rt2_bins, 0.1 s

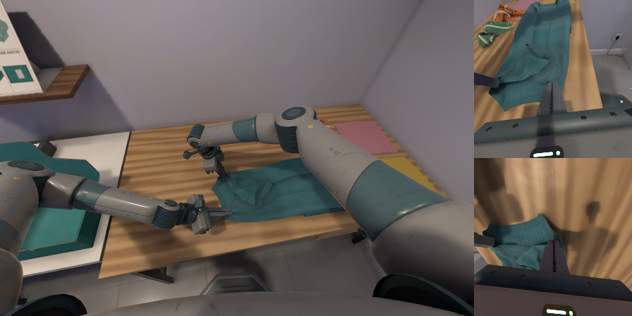R 592 32 860, -4 -29 -96, 100 -6 -2, 3. L 417 20 857, 24 -70 -67, -95 -31 -2, 3. Base. Head -3 52. Camera 132 -1 1583, 61 -3 -79, -5 -100 0

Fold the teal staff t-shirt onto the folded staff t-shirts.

0 128 128 128 129 128 128 253 128 128 128 128 128 128 253 128 128 128 128 128
